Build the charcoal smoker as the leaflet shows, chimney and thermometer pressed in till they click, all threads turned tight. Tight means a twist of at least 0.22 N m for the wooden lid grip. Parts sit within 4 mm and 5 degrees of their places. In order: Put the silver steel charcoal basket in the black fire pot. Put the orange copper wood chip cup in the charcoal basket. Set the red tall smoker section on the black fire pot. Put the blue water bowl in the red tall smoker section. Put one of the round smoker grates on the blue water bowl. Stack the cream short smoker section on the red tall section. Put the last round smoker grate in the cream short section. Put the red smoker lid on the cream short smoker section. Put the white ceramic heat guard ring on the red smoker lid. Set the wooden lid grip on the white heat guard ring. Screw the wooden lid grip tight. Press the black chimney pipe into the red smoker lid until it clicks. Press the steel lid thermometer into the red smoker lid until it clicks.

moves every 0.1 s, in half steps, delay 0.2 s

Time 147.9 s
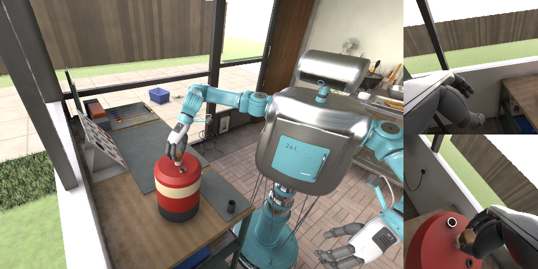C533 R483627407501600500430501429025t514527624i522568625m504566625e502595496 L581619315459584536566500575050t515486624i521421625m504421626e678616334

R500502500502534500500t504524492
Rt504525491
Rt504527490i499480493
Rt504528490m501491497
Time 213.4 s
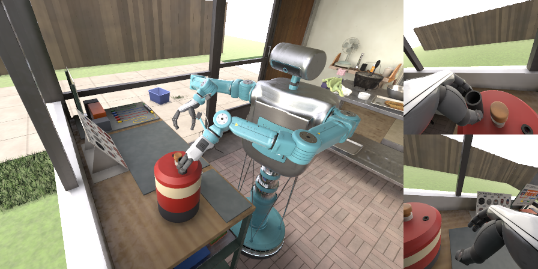C533 R486626456500591459400501503057t515511625i521583625m504583625e499598545 L489626394453586519537500593035t514478624i520428626m504428626e590595384

R531584490518470503500 L559476453502494500500t500503500i500498500
R531584490518470503500 L571494438500492502500e563500437
R533584490520470505500e495522480 L580510428500490502500e573508436
R533582490518470507500 L582520426502488502500e579518440
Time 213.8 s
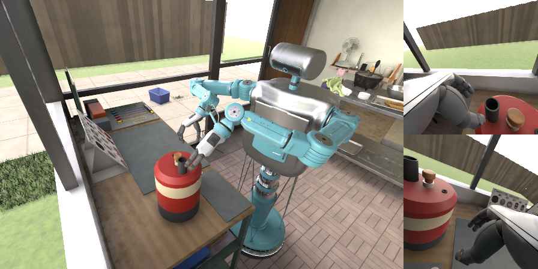C533 R493643454505596473402500481057t515511625i521583625m504583625e499603543 L499617388452586518535499594052t515487624i521419626m504420626e597592375

R531582490518470507500 L580528426502490502500e583522446
R528584491518472507500 L576532430500490502500
R526582491516472509500 L567534435500490502500
R522572493514476509500 L555536449502492500500
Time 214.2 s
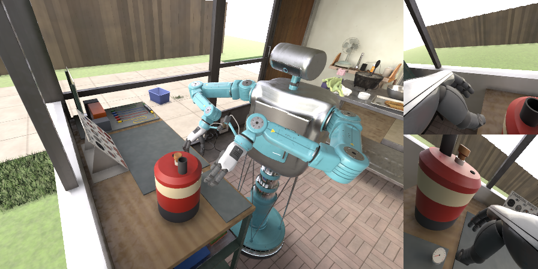C533 R499659453506599486407500463057t515511625i521583625m504583625e498609539 L514619374449585515528500596053t515487624i521419626m504419626e614595362

R516558495510480507500 L538540466502494500500
R510538499506486504500 L521532481
R502518500 L508516492
R500504500
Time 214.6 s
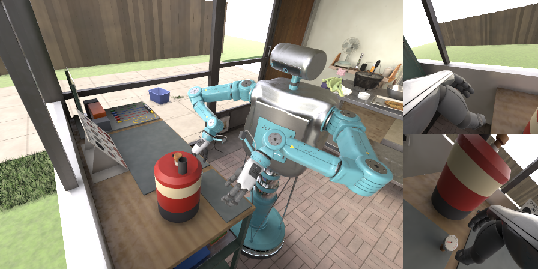C533 R505677451501600499417500444057t515511625i521583625m504583625e498616534 L528628361447584512521500598053t515487624i521419626m504419626e627600356

hold
hold
R504518492
R507536486
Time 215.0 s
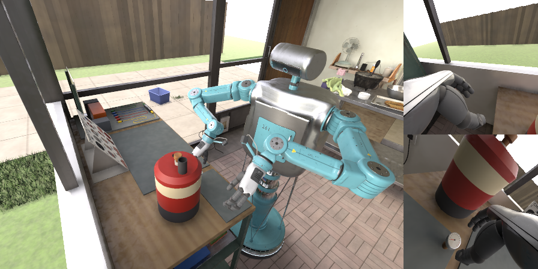C533 R505679452500600500419500442057t515511625i521583625m504583625e498617534 L529630360447584512521500598053t515487624i521419626m504419626e629601356

R507542486
R507540490e501514482
R502536496e503512486
R500532498
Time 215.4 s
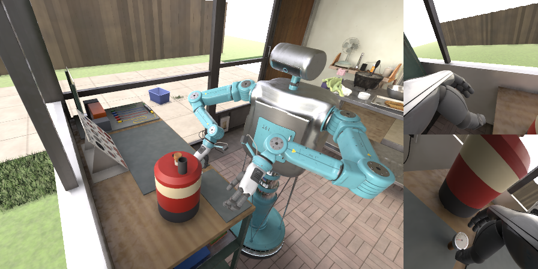C533 R506686449500600500419500442057t515511625i521583625m504583625e499621531 L529630360447584512521500598053t515487624i521419626m504419626e628601356

R500520500
hold
hold
Rt500503500i500497500m500498500
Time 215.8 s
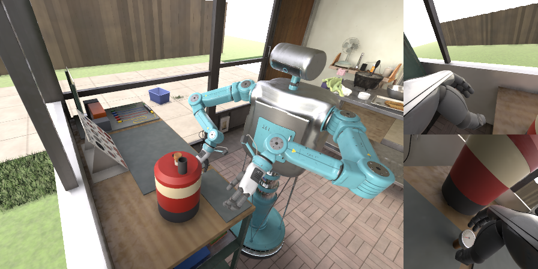C533 R507691449500600500419500442057t515511625i521583625m504583625e500623529 L529630360447584512521500598053t515487624i521419626m504419626e628601356

Rt500508500i500492500m500492500
Rt500512500i500488500m500488500
Rt500511500i500488500m500488500
Rt500503499i500498499m500499500
Rt501515497i500491498m500497499
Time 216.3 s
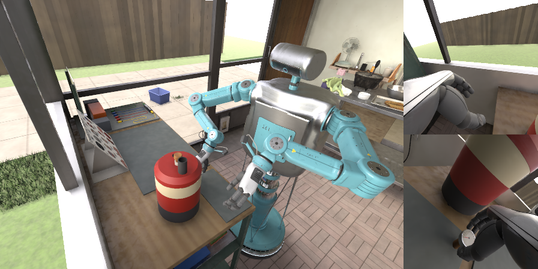C533 R507691449500600500419500442043t515518625i521576625m504576625e499623529 L529630360447584512521500598053t515487624i521419626m504419626e628601356

Rt503529491i499482495m501492497
Rt504536486i499476492m501487496
R500496500i499476492
R500478500t503536485i499474491m500485495
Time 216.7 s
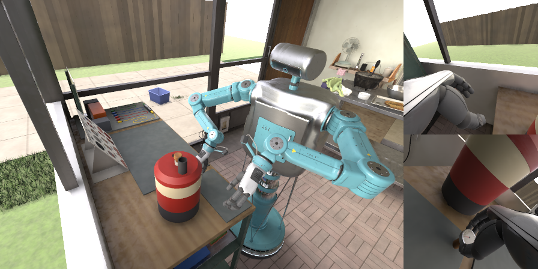C533 R507691449500600500419500442032t515524624i521571625m504572625e500623529 L529630360447584512521500598053t515487624i521419626m504419626e628601356

R500458500t503535486
R498446500500502500500t503534486
R492442502t503532488i498477493m501487496
R478430501500502500500t503530490i498479494m501488497
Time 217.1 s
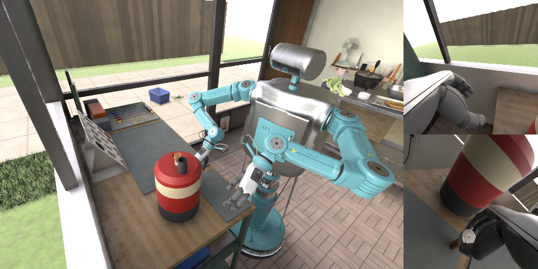C533 R507685449500600500418500442031t515525624i522570625m503571625e499621530 L529630360447584512521500598053t515487624i521419626m504419626e628601356

R466420502500504500500t503527491i499481495m501489497
R456410500502506500500t502525492i499483495m501490497e489450509
R448406497502506500500t502522493i499485495m501491497e490448507
R444404491500506500500t501520494i499486496m501492497e492452504
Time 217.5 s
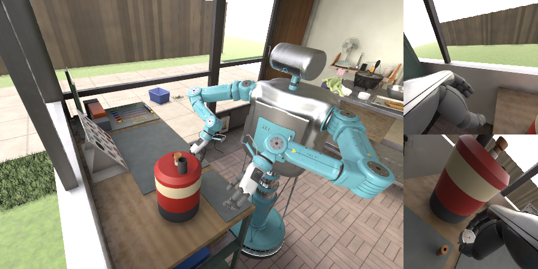C533 R501670449500600500417500444031t515524624i521570625m503571625e497615532 L529630360447584512521500598053t515487624i521419626m504419626e628601356

R443404487500506500500t501519495
R445404479500506500500t502523493i500484496m501491497
R447406471500506500500t502527491i499482495m501490497
R450408461500506500500t502529490i499481494
